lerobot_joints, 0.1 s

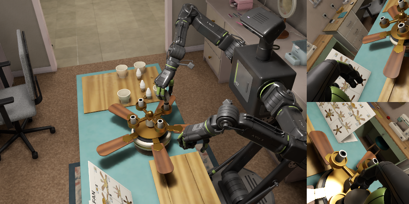R joints 126 42 -120 119 87 -45 47, 433 -89 276, -2 2 -100, 83 56 -1, 25, tips 15 25 124, 25 65 126, 6 67 125, -10 43 56, -22 42 51. L joints 118 77 -93 102 107 -76 -7, 433 346 367, 0 -1 -100, -82 57 0, 49, tips 15 -15 124, 24 -78 125, 6 -79 126, -9 -40 66, -22 -39 60. Torso joints 461. Base. Camera 709 1088 1220, -14 -77 -63, -98 21 -4
{"right_j1.pos": 126.4, "right_j2.pos": 42.3, "right_j3.pos": -120.2, "right_j4.pos": 119.4, "right_j5.pos": 86.6, "right_j6.pos": -45.0, "right_j7.pos": 47.2, "right_grip.pos": 26, "right_thumb_x.pos": 15.2, "right_thumb_y.pos": 25.4, "right_thumb_z.pos": 124.2, "right_index_x.pos": 24.6, "right_index_y.pos": 64.9, "right_index_z.pos": 125.6, "right_middle_x.pos": 6.0, "right_middle_y.pos": 66.6, "right_middle_z.pos": 124.7, "right_ring_x.pos": -9.9, "right_ring_y.pos": 43.0, "right_ring_z.pos": 55.8, "right_little_x.pos": -21.8, "right_little_y.pos": 41.7, "right_little_z.pos": 51.0, "left_j1.pos": 117.8, "left_j2.pos": 76.8, "left_j3.pos": -92.5, "left_j4.pos": 101.9, "left_j5.pos": 106.8, "left_j6.pos": -76.2, "left_j7.pos": -6.8, "left_grip.pos": 51, "left_thumb_x.pos": 14.9, "left_thumb_y.pos": -15.1, "left_thumb_z.pos": 123.8, "left_index_x.pos": 24.1, "left_index_y.pos": -78.4, "left_index_z.pos": 125.5, "left_middle_x.pos": 6.1, "left_middle_y.pos": -78.7, "left_middle_z.pos": 125.6, "left_ring_x.pos": -9.5, "left_ring_y.pos": -39.7, "left_ring_z.pos": 66.1, "left_little_x.pos": -21.7, "left_little_y.pos": -38.6, "left_little_z.pos": 59.5, "t1.pos": 460.7, "forward.pos": 0.0, "left.pos": 0.0, "turn_left.pos": 0.0}

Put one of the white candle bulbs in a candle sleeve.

{"right_j1.pos": 127.2, "right_j2.pos": 37.5, "right_j3.pos": -119.2, "right_j4.pos": 122.7, "right_j5.pos": 75.6, "right_j6.pos": -56.6, "right_j7.pos": 78.4, "right_grip.pos": 11, "right_thumb_x.pos": 18.7, "right_thumb_y.pos": 46.3, "right_thumb_z.pos": 118.2, "right_index_x.pos": 22.2, "right_index_y.pos": 53.1, "right_index_z.pos": 122.4, "right_middle_x.pos": 6.2, "right_middle_y.pos": 57.8, "right_middle_z.pos": 121.7, "right_ring_x.pos": -10.0, "right_ring_y.pos": 42.8, "right_ring_z.pos": 55.7, "right_little_x.pos": -21.4, "right_little_y.pos": 41.7, "right_little_z.pos": 51.2, "left_j1.pos": 117.8, "left_j2.pos": 76.8, "left_j3.pos": -92.5, "left_j4.pos": 101.9, "left_j5.pos": 106.8, "left_j6.pos": -76.2, "left_j7.pos": -6.8, "left_grip.pos": 51, "left_thumb_x.pos": 14.7, "left_thumb_y.pos": -14.3, "left_thumb_z.pos": 123.9, "left_index_x.pos": 24.2, "left_index_y.pos": -78.2, "left_index_z.pos": 125.5, "left_middle_x.pos": 6.1, "left_middle_y.pos": -79.3, "left_middle_z.pos": 125.6, "left_ring_x.pos": -9.5, "left_ring_y.pos": -39.7, "left_ring_z.pos": 66.1, "left_little_x.pos": -21.4, "left_little_y.pos": -38.9, "left_little_z.pos": 58.8, "t1.pos": 460.7, "forward.pos": 0.0, "left.pos": -0.1, "turn_left.pos": 0.0}
